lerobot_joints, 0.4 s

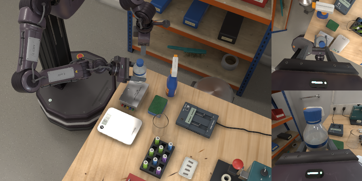R joints 36 61 -89 116 35 -21 -129, 515 -123 143, 87 41 -26, 43 -90 0, 59. L joints 132 -15 -128 72 -53 53 -156, 500 -100 314, 0 0 -100, 39 -92 0, 59. Torso joints 714. Camera 894 -1031 1643, -21 46 -86, 90 44 1
{"right_j1.pos": 35.9, "right_j2.pos": 61.4, "right_j3.pos": -89.0, "right_j4.pos": 116.5, "right_j5.pos": 35.5, "right_j6.pos": -21.0, "right_j7.pos": -129.1, "right_grip.pos": 53, "left_j1.pos": 132.2, "left_j2.pos": -14.8, "left_j3.pos": -127.7, "left_j4.pos": 72.3, "left_j5.pos": -53.0, "left_j6.pos": 52.8, "left_j7.pos": -156.1, "left_grip.pos": 54, "t1.pos": 713.7}

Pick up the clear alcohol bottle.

{"right_j1.pos": 36.1, "right_j2.pos": 56.8, "right_j3.pos": -88.6, "right_j4.pos": 115.7, "right_j5.pos": 35.1, "right_j6.pos": -23.6, "right_j7.pos": -131.2, "right_grip.pos": 49, "left_j1.pos": 132.2, "left_j2.pos": -14.9, "left_j3.pos": -127.7, "left_j4.pos": 72.2, "left_j5.pos": -53.0, "left_j6.pos": 52.8, "left_j7.pos": -156.1, "left_grip.pos": 54, "t1.pos": 713.8}
